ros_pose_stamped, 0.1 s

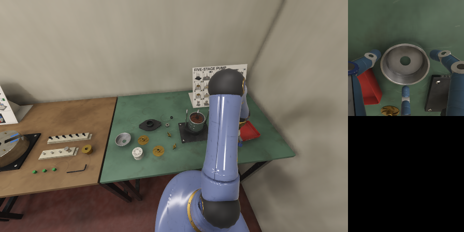R 388 -242 898, 0 -1 -100, 51 86 0, 101, tips 0 -60 147, 50 28 147, -51 28 147. Base. Head -9 49. Camera 18 139 1616, 65 -10 -75, -15 -99 0
pose: {position: {x: 0.3884, y: -0.2418, z: 0.8980}, orientation: {x: 0.264, y: 0.964, z: -0.003, w: 0.002}}
gripper: {position: 0.1012}
thumb: {thumb_x: 0.0000, thumb_y: -0.0602, thumb_z: 0.1469}
index: {index_x: 0.0503, index_y: 0.0280, index_z: 0.1467}
middle: {middle_x: -0.0506, middle_y: 0.0282, middle_z: 0.1466}
base: {forward: 0.0000, left: 0.0000, turn_left: 0.000}
head: {pan: -0.149, tilt: 0.851}

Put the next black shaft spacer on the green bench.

pose: {position: {x: 0.3881, y: -0.2412, z: 0.9265}, orientation: {x: 0.265, y: 0.964, z: -0.003, w: 0.001}}
gripper: {position: 0.1085}
thumb: {thumb_x: 0.0000, thumb_y: -0.0624, thumb_z: 0.1468}
index: {index_x: 0.0542, index_y: 0.0309, index_z: 0.1466}
middle: {middle_x: -0.0536, middle_y: 0.0302, middle_z: 0.1464}
base: {forward: 0.0001, left: -0.0001, turn_left: 0.000}
